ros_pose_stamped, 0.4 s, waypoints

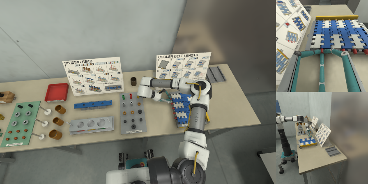R 523 -312 27, 5 -76 -65, -87 29 -41, 6, tips 0 -11 199, 10 5 199, -5 3 197. Base. Head -6 60. Camera 66 -11 1002, 49 -5 -87, -10 -99 0
pose: {position: {x: 0.5227, y: -0.3125, z: 0.0269}, orientation: {x: 0.465, y: -0.779, z: 0.375, w: 0.191}}
gripper: {position: 0.0062}
thumb: {thumb_x: 0.0000, thumb_y: -0.0114, thumb_z: 0.1988}
index: {index_x: 0.0102, index_y: 0.0054, index_z: 0.1987}
middle: {middle_x: -0.0049, middle_y: 0.0027, middle_z: 0.1969}
base: {forward: 0.0000, left: 0.0000, turn_left: 0.000}
head: {pan: -0.100, tilt: 1.050}

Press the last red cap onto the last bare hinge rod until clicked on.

pose: {position: {x: 0.5222, y: -0.3125, z: 0.0276}, orientation: {x: 0.462, y: -0.781, z: 0.374, w: 0.191}}
gripper: {position: 0.0109}
thumb: {thumb_x: 0.0000, thumb_y: -0.0145, thumb_z: 0.1987}
index: {index_x: 0.0110, index_y: 0.0077, index_z: 0.1979}
middle: {middle_x: -0.0074, middle_y: 0.0034, middle_z: 0.1970}
base: {forward: 0.0000, left: 0.0009, turn_left: 0.000}
head: {pan: -0.097, tilt: 1.050}
